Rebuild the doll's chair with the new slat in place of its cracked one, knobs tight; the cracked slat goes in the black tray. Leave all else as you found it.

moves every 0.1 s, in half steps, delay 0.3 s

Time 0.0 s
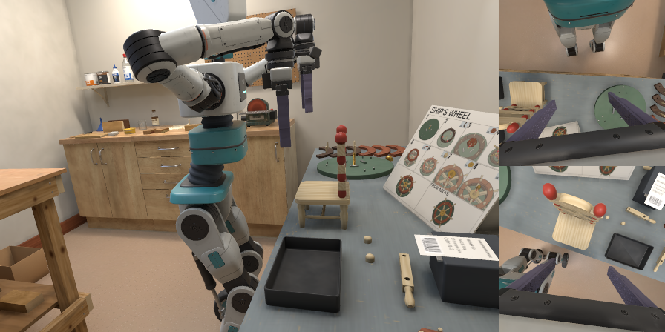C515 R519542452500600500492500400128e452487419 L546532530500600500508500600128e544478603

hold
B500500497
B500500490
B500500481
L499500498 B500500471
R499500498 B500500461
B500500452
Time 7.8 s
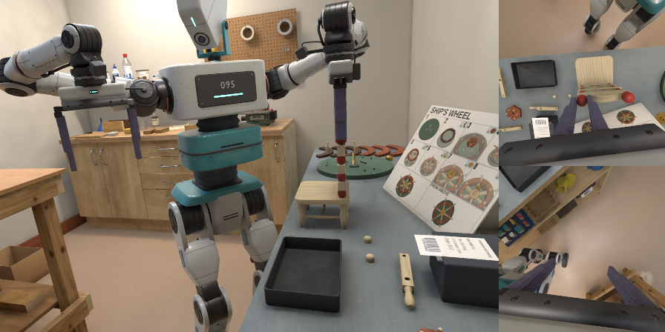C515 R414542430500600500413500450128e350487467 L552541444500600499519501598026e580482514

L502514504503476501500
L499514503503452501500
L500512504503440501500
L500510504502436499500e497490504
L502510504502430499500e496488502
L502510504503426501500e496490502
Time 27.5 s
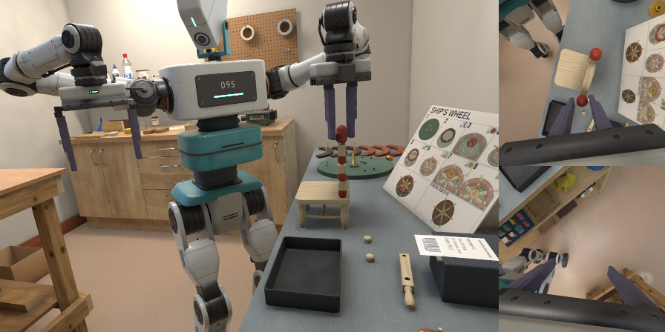C515 R415542430500600500413500450128e350487467 L552541444500600500600500508036e580487513

hold
hold
hold
L500500500500452500500
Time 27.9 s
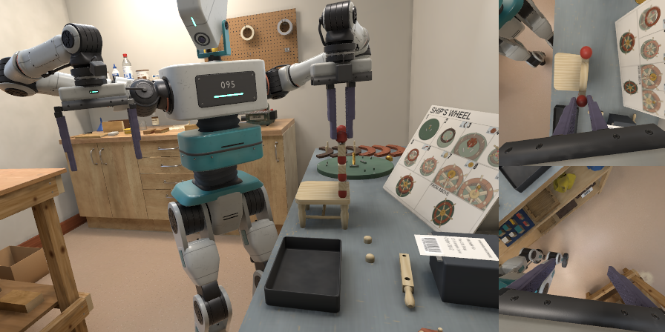C515 R415542430500600500413500450128e350487467 L552541444500600500600500497026e580487513

L500500500500404500500
L500500500500388500500e498484505
L500500500500386500500
L500500500500386500500
L500500500500386500500
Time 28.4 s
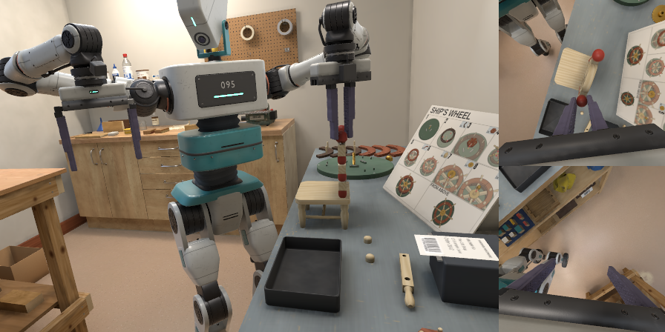C515 R415542430500600500413500450128e350487467 L552541444500600500595500532026e580486513

L500500500500386500500
L500500500500386500500e496482504
L500500500500386500500
L500500500500386500500
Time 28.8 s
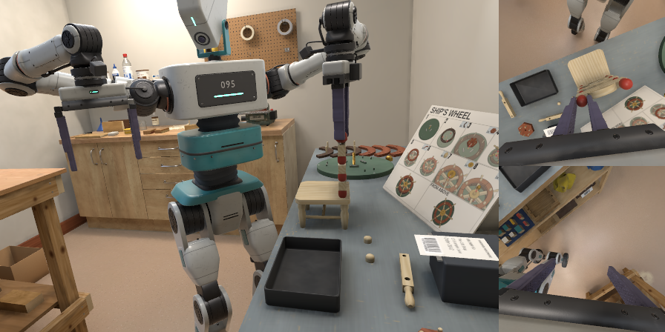C515 R415542430500600500413500450128e350487467 L552541444500600500537500593026e580483513

L500500500500388500500
L500500500500388500500e493482504
L500500500500386500500
L500500500500386500500
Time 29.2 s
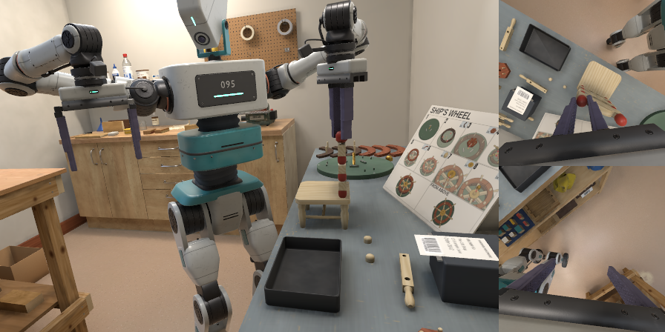C515 R415542430500600500413500450128e350487467 L552541444500600500453500588026e579480514

L500500500500386500500
L500500500500386500500
L500500500500386500500e488476504
L500500500500386500500
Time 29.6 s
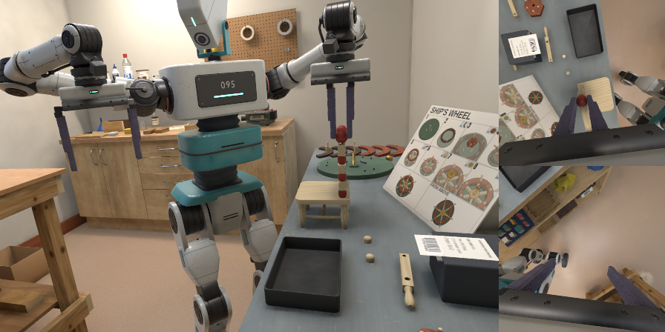C515 R415542430500600500413500450128e350487467 L552541444500600500403500522026e578476515

L500500500500386500500
L500500500500386500500
L500500500500386500500
L500500500500388500500e484476504
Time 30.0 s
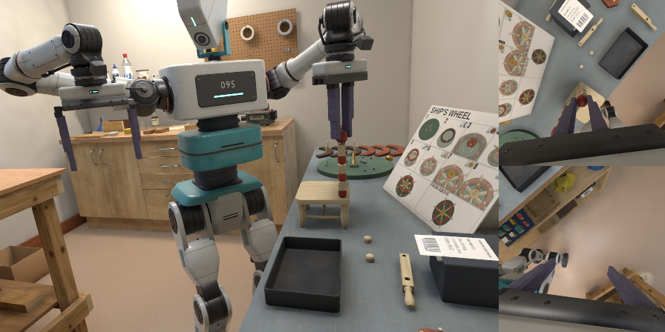C515 R415542430500600500413500450128e350487467 L552541444500600500420500440026e576472516

L500500500500388500500
L500500500500386500500
L500500500500386500500
L500500500500394500510
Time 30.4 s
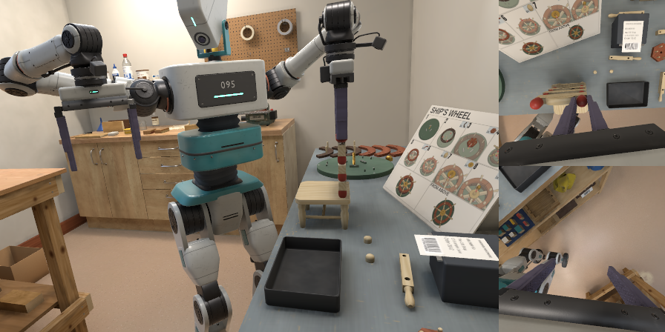C515 R415542430500600500413500450128e350487467 L552541444500600500482500402026e573468516

L500500500500434500500
hold
L500500500500496500500
hold
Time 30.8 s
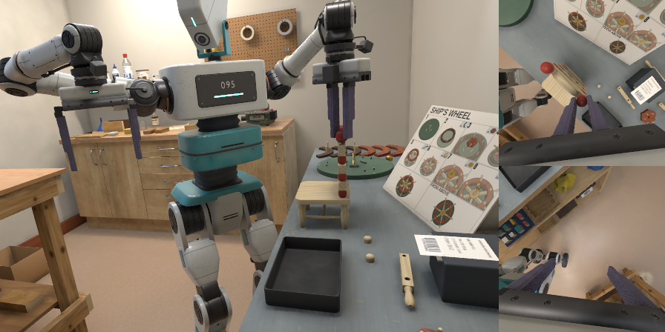C515 R415542430500600500413500450128e350487467 L552541444500600500563500422026e569463517

hold
L500500500500548500500
L500500500500596500500
L502500499500612500500e515518499
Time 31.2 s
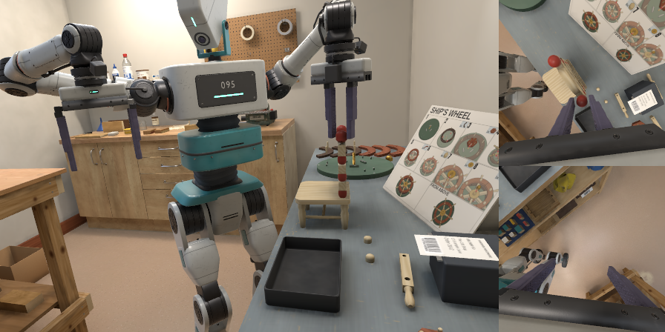C515 R415542430500600500413500450128e350487467 L552541444500600500577500436036e569463517

L501500502500612500500
L500500500500612500500
L500502500500612500500
L500502500500612500500
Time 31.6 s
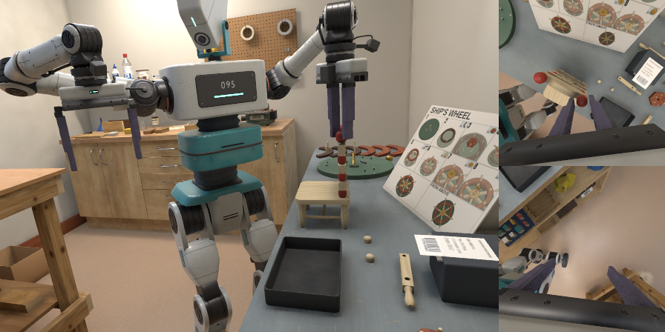C515 R415542430500600500413500450128e350487467 L552541444500600500530500405036e571466517

L500500500500612500500
L500500500500612500500e508514498
L500500500500612500500
L500500500500612500500
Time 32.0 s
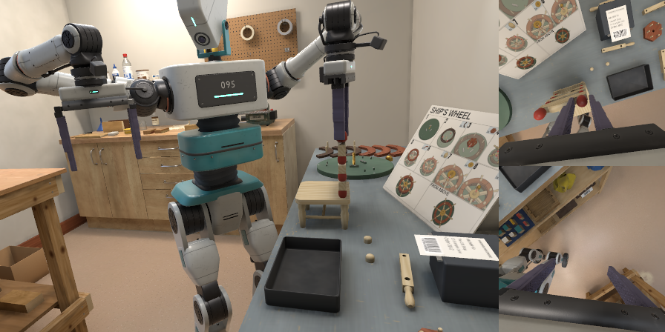C515 R415542430500600500413500450128e350487467 L552541444500600500458500409036e575471516

L500500500500612500500
L500500500498612501500
L500500500500612500500
L500500500500612500500e503510496
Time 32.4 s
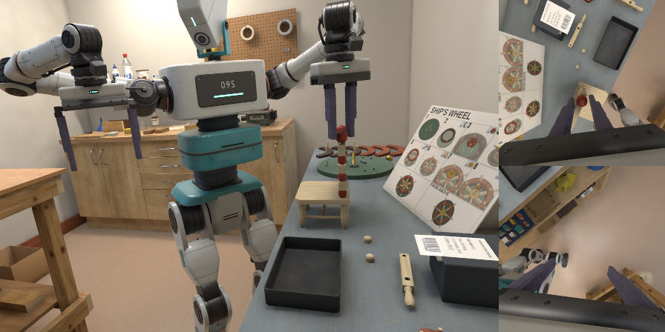C515 R415542430500600500413500450128e350487467 L552541444500600500402500483036e577475515

L499502498500612500500
L500500500500612500500
L500500500500614500500
L500502500500614500500
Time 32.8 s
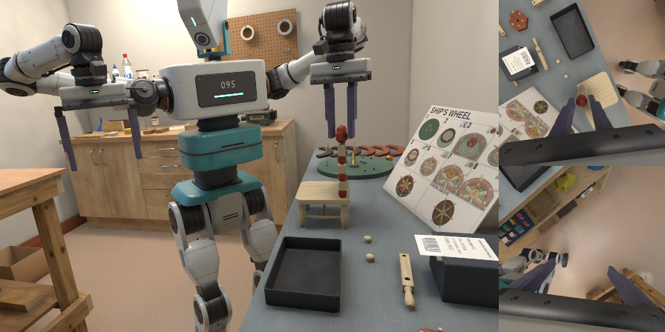C515 R415542430500600500413500450128e350487467 L552541444500600500422500563036e578478515

L500500500500612500500
L500500500500612500500e501506497
L500500500500612500500
L500500500500612500500
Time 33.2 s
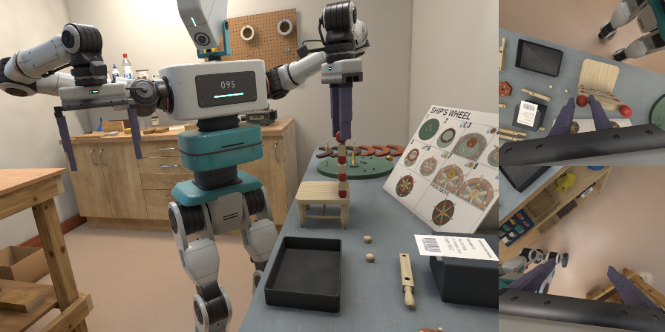C515 R415542430500600500413500450128e350487467 L552541444500600500486500599036e580482514

L500502500500604500464
L500500500499564498500
L500500500499522498500
hold
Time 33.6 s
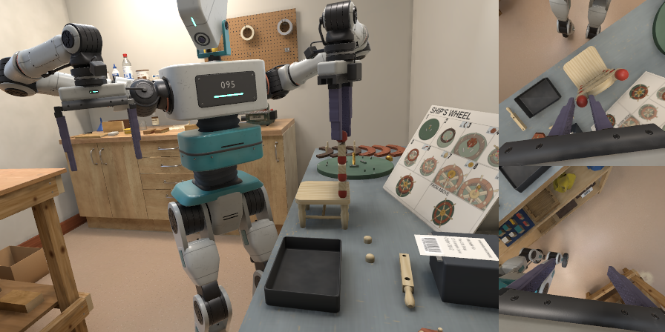C515 R415542430500600500413500450128e350487467 L552541444499600500573501568036e580485513

hold
hold
hold
hold
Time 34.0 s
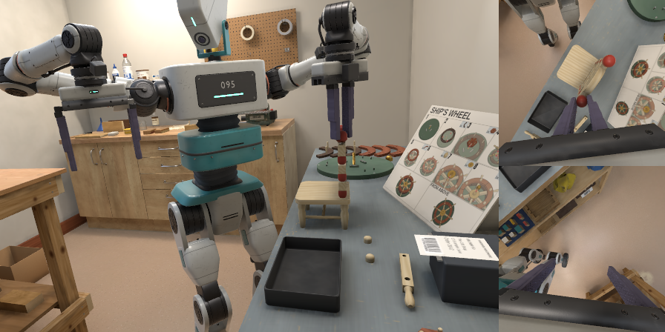C515 R415542430500600500413500450128e350487467 L552541444500600499589500545026e581486513

L500500500500454500500
L500500500500406500500
L500500500501390502500e496486502
L500500500501388502500
L500500500500388500500
L500500500500388500500
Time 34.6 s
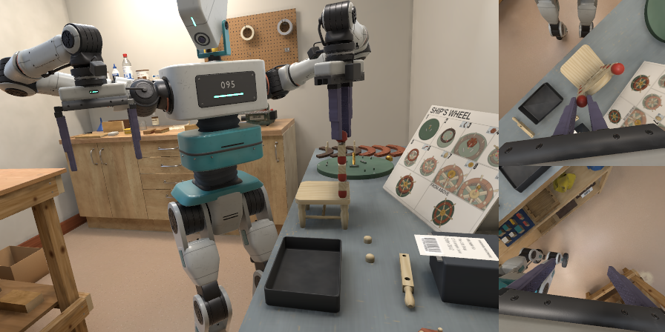C515 R415542430500600500413500450128e350487467 L552541444500600499569500573026e580485513

L501500502500386500500e496482504
L501500502500386500500
L500500500500388500500
L498500501500388500500
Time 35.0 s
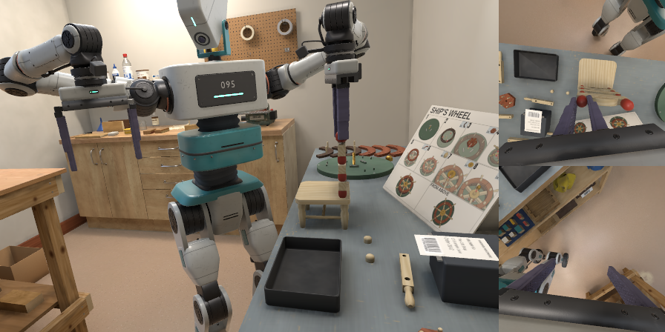C515 R415542430500600500413500450128e350487467 L552541444500600500491500600026e580482514

L498500501500388500500e493482504
L498500501500388500500
L498500501500388500500
L500500500500388500500e491480504
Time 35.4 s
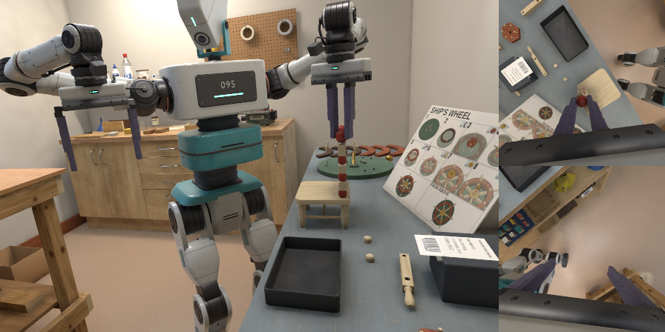C515 R415542430500600500413500450128e350487467 L552541444500600500419500558026e579479515

L500500500500388500500
L501500502500388500500
L501500502500388500500
L500500500500388500500e487478504
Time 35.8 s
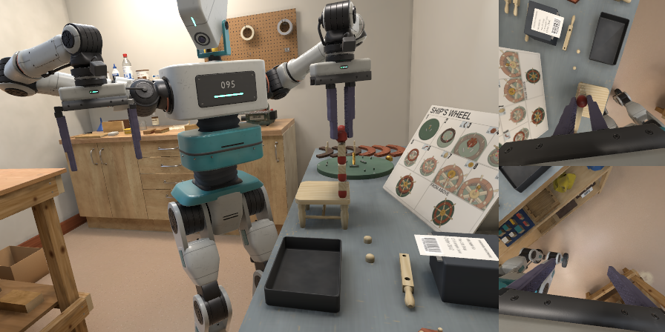C515 R415542430500600500413500450128e350487467 L552541444500600500403500477026e577475515

L498500501500388500500
L498500501500388500500
L500500500500388500500
L500500500500388500500
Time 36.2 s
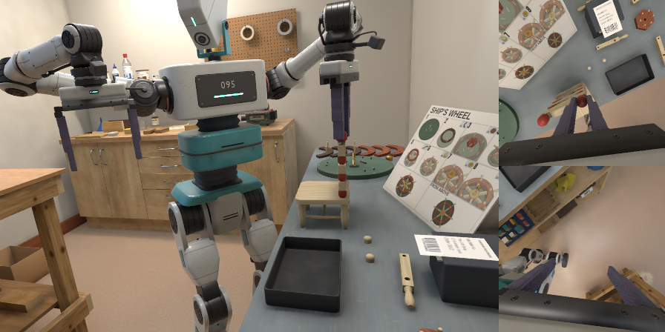C515 R415542430500600500413500450128e350487467 L552541444500600500453500412026e574470516

L500500500500388500500e481474503
L500500500500394500500
L500494500500434500500
L500488500
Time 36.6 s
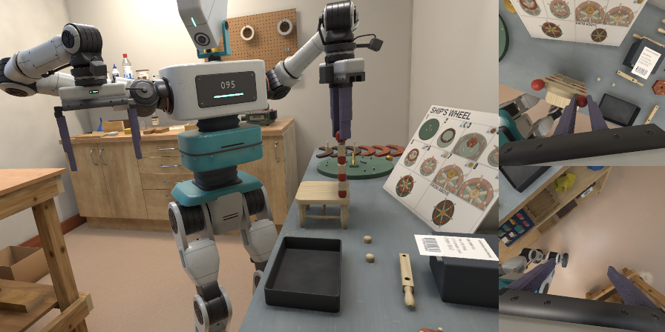C515 R415542430500600500413500450128e350487467 L552541444500600500535500406026e571466516

L500488500
L500494500500500500500
hold
hold
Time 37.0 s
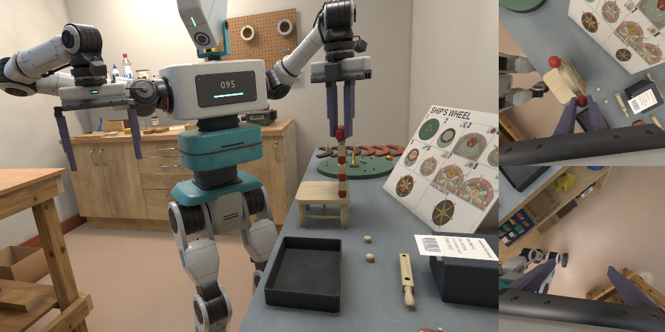C515 R415542430500600500413500450128e350487467 L552540444500600500576500435026e568462517

L500478500500528500500
L497456495500556500500
L490458485500566500500
L483478470500568500500
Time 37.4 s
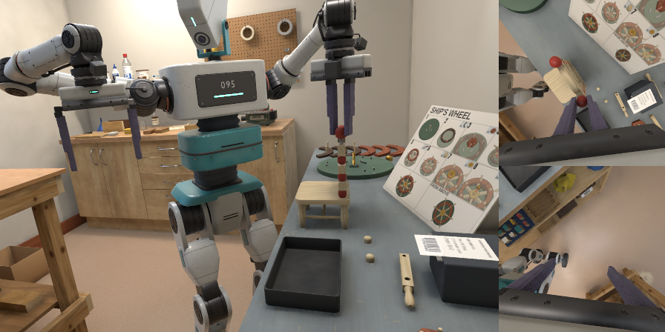C515 R415542430500600500413500450128e350487467 L552539444500600500576500435026e568462517

L477512458500582500500
L472546453500596500500
L473568455500604500500
L476574461498608501500
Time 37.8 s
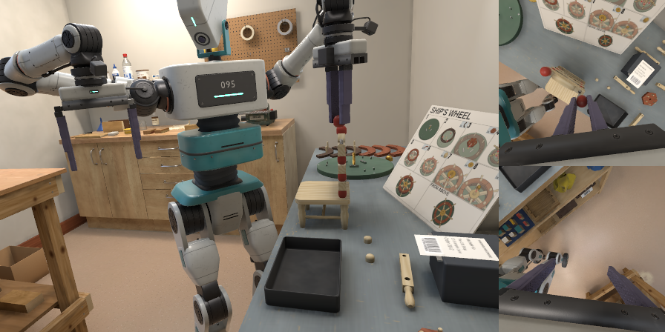C515 R415542430500600500413500450128e350487467 L550531441500600500539500408026e567464514

L479578468498608501500e496548469
L484580472498608501500e496548473
L486582476498608501500e498552474
L488584479498608501500
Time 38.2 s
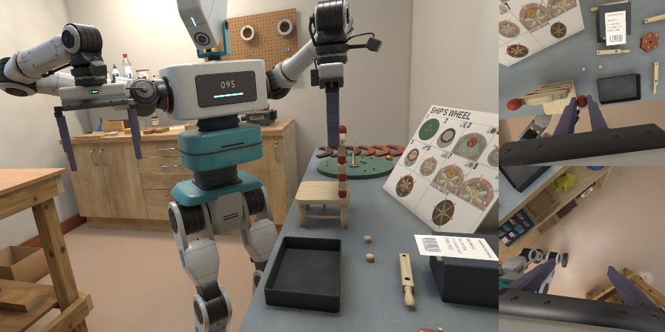C515 R415542430500600500413500450128e350487467 L544544432500600501464501407026e564475503

L488586481498608501500
L490588485498604501500
L495594489498580501500
L496602493497552499500
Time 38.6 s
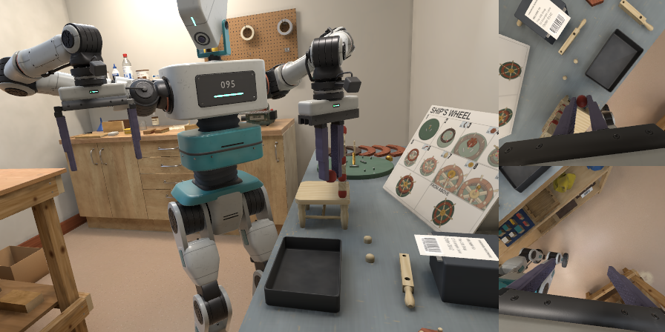C515 R415542430500600500413500450128e350487467 L541562426500600501407500463026e563486497

L498598496499526498500
L499586498
L499560498
L500536500498500501518
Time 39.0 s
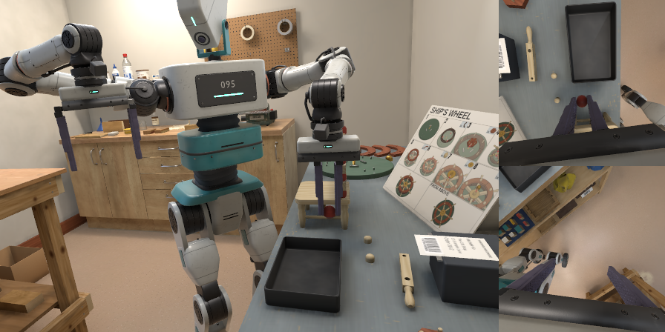C515 R415542430500600500413500450128e350487467 L539584424500600500403500523026e562499493

L500514500
L501504502
hold
hold
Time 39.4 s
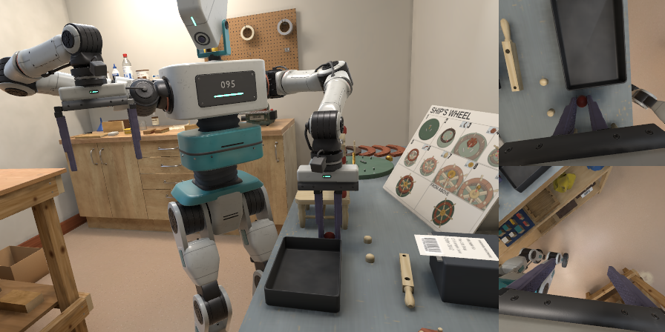C515 R415542430500600500413500450128e350487467 L539597423500600500404500526026e561508492

hold
hold
L500466500
L500428500
L501400502
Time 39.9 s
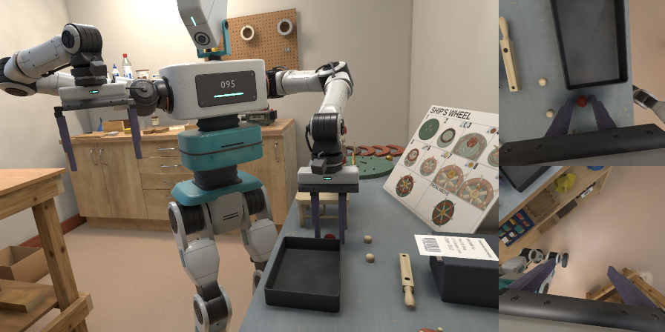C515 R415542430500600500413500450128e350487467 L539598424500600500404500526044e561508492

L502386504e504432512
L504378509502508499500
L504380513502524499500
L505390520501560502500
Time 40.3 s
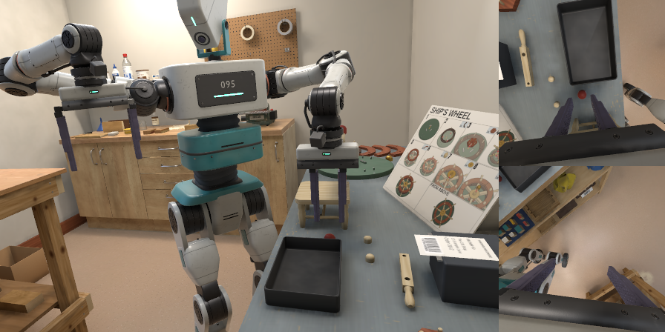C515 R415542430500600500413500450128e350487467 L539581424500600499404500526044e563500494

L509398522501594502500
L512402528502608499500
L514404533502610499500
L517410543502610499500
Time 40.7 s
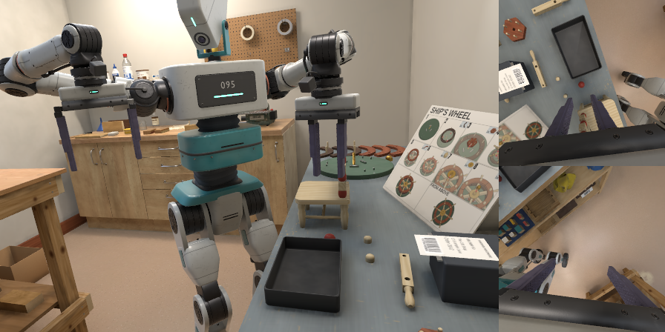C515 R415542430500600500413500450128e350487467 L540556427500600499417500556044e565487498

L520416553500610500500
L525424564502610499500
L529434572502610499500e538478555
L534452581503610501500e545488563
